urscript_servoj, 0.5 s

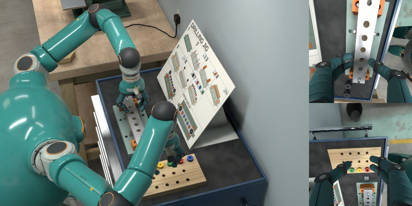R joints 112 101 -64 119 -63 103 53, 372 -334 132, 1 1 -100, -100 9 -1, 43, tips 0 -31 146, 12 30 147, -12 30 147. L joints 130 44 -76 107 -66 90 -90, 380 -10 94, 1 0 -100, -100 3 -1, 36, tips 0 26 144, 12 -27 146, -12 -27 146. Torso joints 430. Base. Camera 9 -1226 1313, 25 68 -69, 93 -36 -2
servoj([1.9565, 1.7705, -1.1104, 2.0691, -1.0965, 1.8011, 0.9195]) # right
rq_move(168) # right
set_thumb([0.000, -0.031, 0.146]) # right
set_index([0.012, 0.030, 0.147]) # right
set_middle([-0.012, 0.030, 0.147]) # right
servoj([2.2604, 0.7631, -1.3275, 1.8603, -1.1564, 1.5657, -1.5745]) # left
rq_move(181) # left
set_thumb([0.000, 0.026, 0.144]) # left
set_index([0.012, -0.027, 0.146]) # left
set_middle([-0.012, -0.027, 0.146]) # left
set_torso([0.430])
set_base([0.000, 0.000, 0.0000])

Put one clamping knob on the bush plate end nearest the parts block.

servoj([1.9620, 1.7714, -1.1061, 2.0682, -1.0936, 1.8068, 0.9210]) # right
set_thumb([0.000, -0.030, 0.146]) # right
servoj([2.2043, 1.0681, -1.3473, 1.9389, -1.1481, 1.6058, -1.5601]) # left
rq_move(168) # left
set_thumb([0.000, 0.031, 0.146]) # left
set_index([0.012, -0.029, 0.147]) # left
set_middle([-0.012, -0.030, 0.147]) # left
set_torso([0.429])
set_base([0.000, 0.000, 0.0001])
